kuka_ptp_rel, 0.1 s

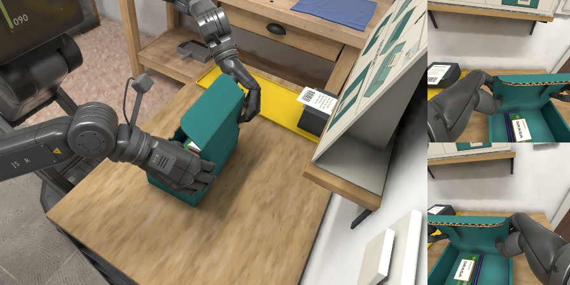R joints 63 36 -57 91 51 -50 71, 622 -82 135, 13 65 -75, 99 -15 5, 2, tips 14 44 119, 20 60 123, 4 63 123, -12 65 122, -27 67 109. L joints 63 34 -59 93 44 -52 80, 618 69 136, 17 -64 -75, -98 -21 -4, 1, tips 15 -44 120, 22 -59 123, 6 -60 122, -10 -40 60, -21 -40 54. Torso joints 292. Base. Camera 788 -374 611, -28 57 -77, 86 51 7

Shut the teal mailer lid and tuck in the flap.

R: PTP_REL {A1 -0.08, A2 -0.15, A3 0.05, A4 -0.08, A5 -0.30, A6 0.08, A7 0.29}
R: GRIP(0.0)
R: SET_thumb({thumb_x 0.0, thumb_y 1.8, thumb_z -0.4})
R: SET_index({index_x -0.1, index_y -1.5, index_z -0.2})
R: SET_middle({middle_x 0.0, middle_y -1.2, middle_z -0.3})
R: SET_ring({ring_x 0.0, ring_y -1.3, ring_z -0.9})
R: SET_little({little_x 0.0, little_y -1.2, little_z 0.0})
L: PTP_REL {A1 0.03, A2 -0.15, A3 -0.02, A4 -0.18, A5 -0.04, A6 0.03, A7 -0.03}
L: GRIP(0.0)
L: SET_thumb({thumb_x 0.1, thumb_y -1.5, thumb_z -0.6})
L: SET_middle({middle_x 0.0, middle_y 1.0, middle_z -0.3})
L: SET_ring({ring_x 0.1, ring_y -0.5, ring_z -1.2})
L: SET_little({little_x -0.3, little_y 0.0, little_z -1.3})
